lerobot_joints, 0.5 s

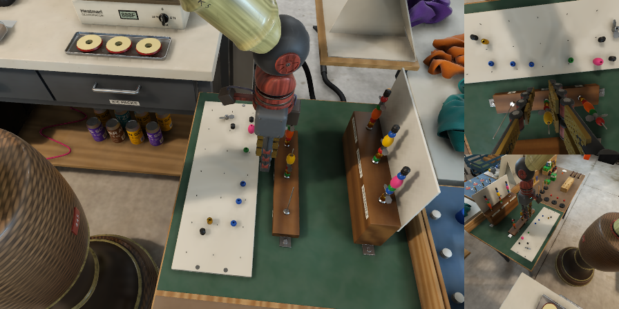R joints -1 23 30 84 0 44 20, 644 13 92, 1 0 -100, 32 95 0, 27. Torso joints 257. Camera 514 -365 665, 9 57 -82, 99 -16 -1
{"j1.pos": -1.2, "j2.pos": 22.6, "j3.pos": 29.5, "j4.pos": 83.6, "j5.pos": -0.2, "j6.pos": 43.7, "j7.pos": 19.7, "grip.pos": 20, "t1.pos": 256.9}

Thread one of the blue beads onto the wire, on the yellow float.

{"j1.pos": -0.4, "j2.pos": 18.6, "j3.pos": 33.6, "j4.pos": 90.3, "j5.pos": -0.2, "j6.pos": 36.9, "j7.pos": 30.5, "grip.pos": 16, "t1.pos": 256.9}
